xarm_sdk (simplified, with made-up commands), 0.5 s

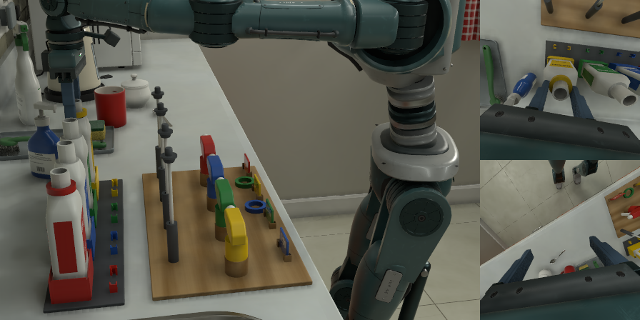R 371 -190 317, 0 0 -100, 0 100 0, 110. L 646 227 186, 0 1 -100, -19 98 0, 41. Base. Camera 166 1354 569, 13 -91 -38, -99 -14 0
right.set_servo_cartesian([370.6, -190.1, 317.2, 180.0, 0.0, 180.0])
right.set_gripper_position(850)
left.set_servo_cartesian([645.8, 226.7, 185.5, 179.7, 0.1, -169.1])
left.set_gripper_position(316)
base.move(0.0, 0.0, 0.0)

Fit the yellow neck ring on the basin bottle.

left.set_servo_cartesian([646.5, 226.4, 184.9, 179.7, 0.1, -169.1])
left.set_gripper_position(432)
